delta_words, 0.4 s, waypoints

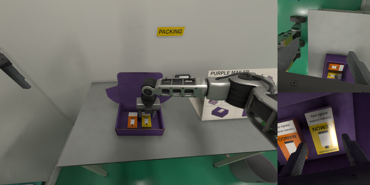R 45 483 308, 0 100 0, 100 0 0, 64. L -340 192 174, 1 100 0, 9 0 100, 88. Base. Head 0 45. Camera 562, 0 71 71, 100 0 0

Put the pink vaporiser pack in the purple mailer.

R right 16 up 34 near 5 tipaway 0 L up 1 B500500500
